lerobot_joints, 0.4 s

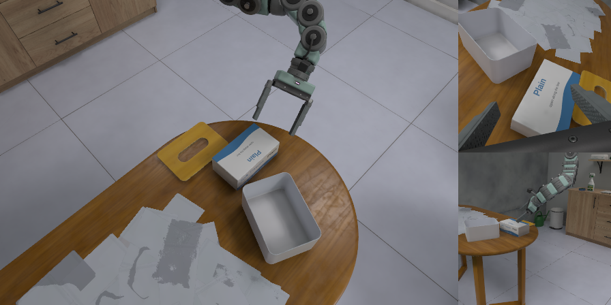R joints -23 7 -2 18 -53 -33 65, 599 -57 149, 18 -74 -65, -78 -51 36, 110. Torso joints 467. Camera 925 -554 896, -39 37 -84, 69 72 0
{"j1.pos": -22.6, "j2.pos": 6.8, "j3.pos": -1.9, "j4.pos": 18.3, "j5.pos": -53.1, "j6.pos": -33.4, "j7.pos": 65.0, "grip.pos": 100, "t1.pos": 466.5}

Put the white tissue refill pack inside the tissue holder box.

{"j1.pos": -17.6, "j2.pos": 8.0, "j3.pos": -2.1, "j4.pos": 15.0, "j5.pos": -54.1, "j6.pos": -32.7, "j7.pos": 98.0, "grip.pos": 100, "t1.pos": 466.5}
